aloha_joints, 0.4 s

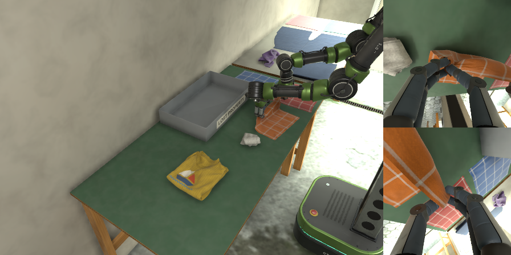R joints -34 22 59 7 -95 66, 519 11 98, 32 -36 -88, 80 -39 45, 0, tips 0 -4 146, 12 4 148, -12 4 147. L joints 14 13 68 51 -92 75, 528 218 94, 2 -21 -98, 6 -98 21, 0, tips 0 6 145, 12 -4 147, -12 -4 147. Torso joints 807. Base. Camera 50 1399 1004, 49 -61 -62, -80 -60 -4
[0.251, 0.222, 1.185, 0.890, -1.611, 1.313, 0.00, 0.000, 0.006, 0.145, 0.012, -0.004, 0.147, -0.012, -0.004, 0.147, -0.594, 0.390, 1.026, 0.128, -1.663, 1.143, 0.00, 0.000, -0.004, 0.146, 0.012, 0.004, 0.148, -0.012, 0.004, 0.147, 0.807, 0.000, 0.000, 0.000]

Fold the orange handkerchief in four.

[0.283, 0.131, 1.272, 0.884, -1.623, 1.215, 0.00, 0.000, -0.008, 0.139, 0.012, 0.008, 0.141, -0.012, 0.007, 0.142, -0.673, 0.267, 1.174, 0.091, -1.583, 1.284, 0.00, 0.000, 0.011, 0.138, 0.012, -0.009, 0.141, -0.012, -0.008, 0.142, 0.807, 0.000, 0.000, 0.000]
